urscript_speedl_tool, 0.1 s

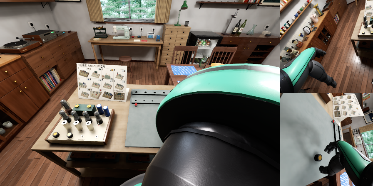R 284 604 421, 19 94 30, -85 0 52, 54, tips 15 12 124, 23 81 125, 6 82 125, -10 40 66, -21 40 59. L -496 167 -209, 0 100 0, 77 0 -64, 96, tips 15 12 123, 21 -106 124, 4 -106 125, -13 -107 122, -28 -104 102. Base. Head -50 40. Camera 661, 1 66 75, 100 -2 0

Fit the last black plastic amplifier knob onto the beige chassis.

speedl(in_tool([0.018, 0.006, 0.027, 0.00, 0.00, 0.00]), a=5) # right
rq_move(128) # right
set_thumb([0.000, 0.040, 0.000]) # right
set_index([0.000, -0.040, 0.000]) # right
set_middle([0.001, -0.045, 0.000]) # right
set_ring([0.000, 0.000, 0.000]) # right
set_little([0.000, 0.000, 0.000]) # right
speedl(in_tool([0.000, 0.000, 0.000, 0.00, 0.00, 0.00]), a=5) # left
rq_move(0) # left
set_thumb([0.000, 0.000, 0.000]) # left
set_index([0.000, 0.000, 0.000]) # left
set_middle([0.000, 0.000, 0.000]) # left
set_ring([0.000, 0.000, 0.000]) # left
set_little([0.000, 0.000, 0.000]) # left
set_base([0.000, 0.000, 0.00])
set_head([0.00, 0.00])
